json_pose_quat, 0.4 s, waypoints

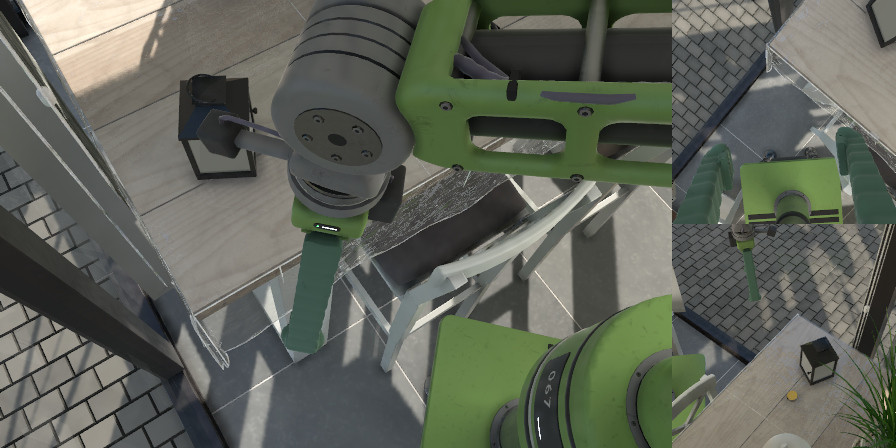R 568 -24 235, 7 2 -100, 5 -100 -2, 114. Camera 527 153 794, 5 -39 -92, -98 -22 4
{"arm": {"position": [0.568, -0.024, 0.235], "rotation": [0.011, -0.999, -0.027, -0.034], "gripper": 0.114}}

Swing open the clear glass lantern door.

{"arm": {"position": [0.597, -0.105, 0.194], "rotation": [0.008, -0.996, -0.052, -0.077], "gripper": 0.056}}
